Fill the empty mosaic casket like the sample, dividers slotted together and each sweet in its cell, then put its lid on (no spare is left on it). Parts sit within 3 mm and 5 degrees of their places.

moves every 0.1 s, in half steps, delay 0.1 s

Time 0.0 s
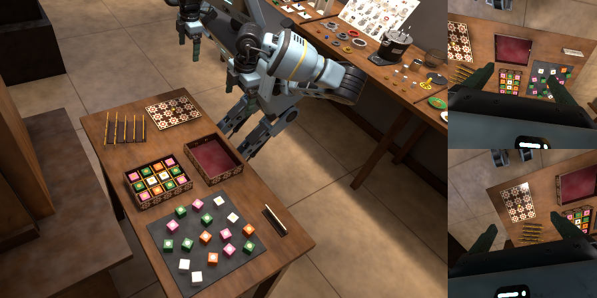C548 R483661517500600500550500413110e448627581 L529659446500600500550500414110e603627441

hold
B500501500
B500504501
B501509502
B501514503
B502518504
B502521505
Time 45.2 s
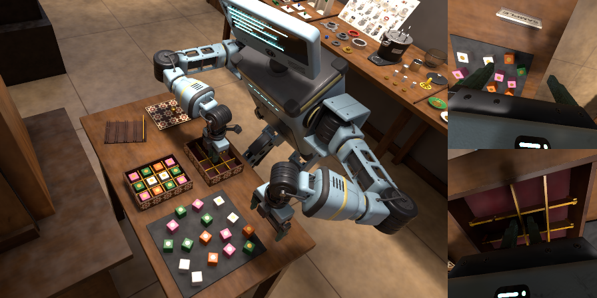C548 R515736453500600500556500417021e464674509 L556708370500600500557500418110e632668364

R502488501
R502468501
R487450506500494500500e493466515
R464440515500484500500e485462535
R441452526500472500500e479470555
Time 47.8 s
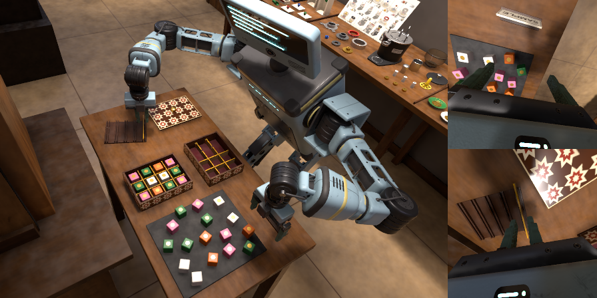C548 R442726485501600501598499518021e456671560 L556708370500600500557500418110e632667364

R500538500
R500540500e500510500
R500532500
R498520499
R500512500
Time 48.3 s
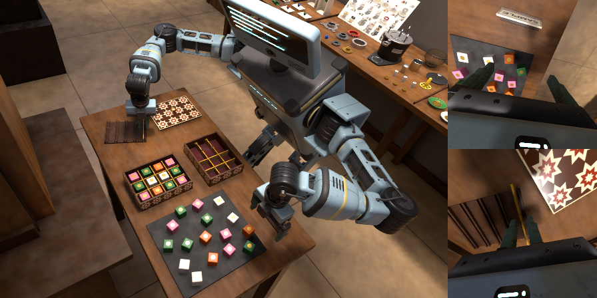C548 R442735485501600501598499518021e456674560 L556708370500600500557500418110e632667364

R500504500
hold
R500498500500500500479
hold
hold
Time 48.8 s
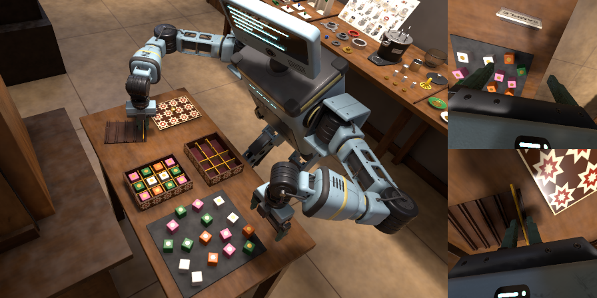C548 R442735485501600501598499518005e456674560 L556708370500600500557500418110e632667364

hold
hold
hold
R500482500
R500460500
R508436498
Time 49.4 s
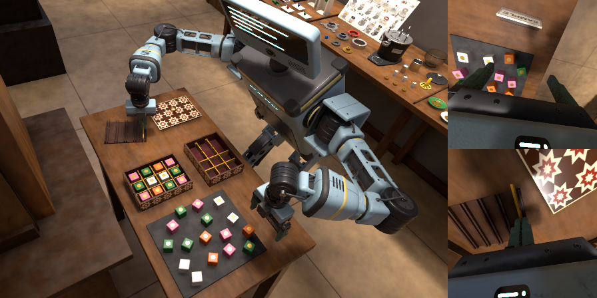C548 R443729485501600501598499518002e456673560 L556708370500600500557500418110e632667364

R520426494500506500500
R550442482499524502500e499470490
R579472472497544501500
R594492468497550501500
R597500467497550501500
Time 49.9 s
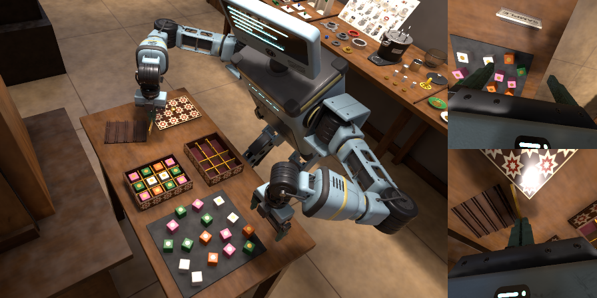C548 R461719479499600499599501487002e455667557 L556708370500600500557500418110e632667364

R597504467497550501500
R597502467496550500500e498492456
R597502467496550500500e500488445
R597502467497550501500e502490435
R597502467497550501500e506492423
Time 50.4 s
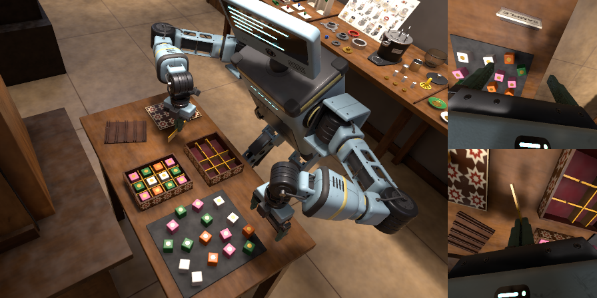C548 R485720470496600497585501447002e455666542 L556708370500600500557500418110e632667364

R594502468497548501500e510490421
R588504471497544501500
R576502475496540500500
R556500483497530501500
R533500490498518499500
